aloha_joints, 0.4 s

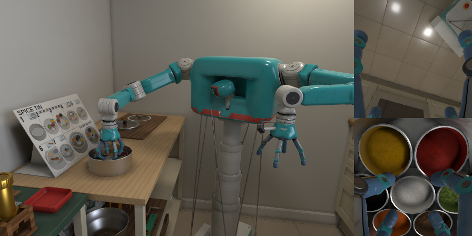R joints 55 43 -48 65 66 -89 -44, 556 -337 57, -1 -1 -100, 35 94 -2, 61, tips 0 -37 123, 37 0 123, 0 37 123, -37 0 123. L joints 56 74 -58 123 -96 86 -30, 375 311 148, 0 0 -100, 0 -100 0, 126, tips 0 73 123, 73 0 123, 0 -73 123, -73 0 123. Torso joints 527. Base. Camera 1245 434 492, -82 -52 -26, -54 84 2
[0.973, 1.291, -1.017, 2.139, -1.674, 1.504, -0.525, 1.00, 0.000, 0.073, 0.123, 0.073, 0.000, 0.123, 0.000, -0.073, 0.123, -0.073, 0.000, 0.123, 0.960, 0.747, -0.840, 1.129, 1.152, -1.556, -0.762, 0.48, 0.000, -0.037, 0.123, 0.037, 0.000, 0.123, 0.000, 0.037, 0.123, -0.037, 0.000, 0.123, 0.527, 0.000, 0.000, 0.000]

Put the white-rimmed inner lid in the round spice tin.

[0.973, 1.290, -1.018, 2.140, -1.674, 1.505, -0.523, 1.00, 0.000, 0.073, 0.123, 0.073, 0.000, 0.123, 0.000, -0.073, 0.123, -0.073, 0.000, 0.123, 0.950, 0.870, -0.780, 1.341, 1.213, -1.672, -0.683, 0.30, 0.000, -0.025, 0.123, 0.025, 0.000, 0.123, 0.000, 0.026, 0.123, -0.025, 0.000, 0.123, 0.527, 0.000, 0.000, -0.001]
